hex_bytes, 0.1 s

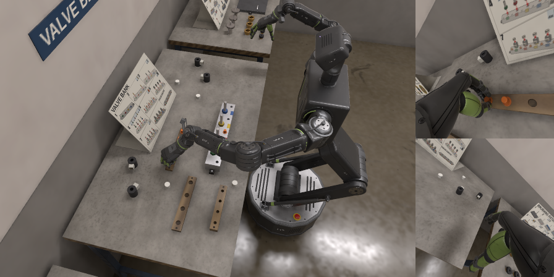R 303 993 1475, 1 100 0, -97 1 24, 96, tips 15 -12 123, 23 106 124, 6 106 125, -10 40 66, -21 39 60. L -182 1178 762, -5 100 -2, 96 5 29, 7, tips 15 -35 125, 24 -57 125, 6 -57 125, -10 -41 65, -22 -39 60. Base. Camera 1212, 0 80 61, 100 1 0

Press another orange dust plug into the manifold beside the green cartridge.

800800800800800800000800800800800800800800800800800800800800800800800800800800800800FFF8007F37FB800800800800800800800800800800800800800800800
